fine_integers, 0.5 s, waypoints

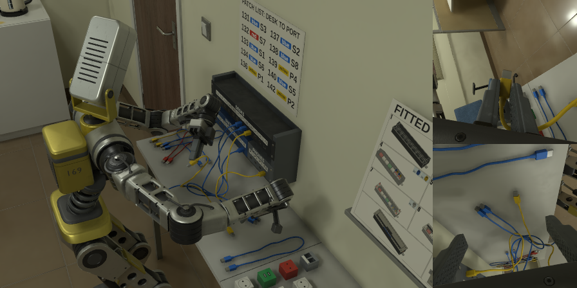R 413 -389 185, 2 53 -85, -100 3 0, 100. L 313 -135 271, -59 -61 -52, 52 20 -83, 14. Base. Camera -209 -1341 1245, 37 73 -57, 89 -45 0
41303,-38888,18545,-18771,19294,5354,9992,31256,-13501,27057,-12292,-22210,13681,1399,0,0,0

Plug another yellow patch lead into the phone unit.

41302,-38884,18547,-18772,19295,5351,9992,30180,-12172,27144,-17830,-20467,14797,0,25,-5,-1
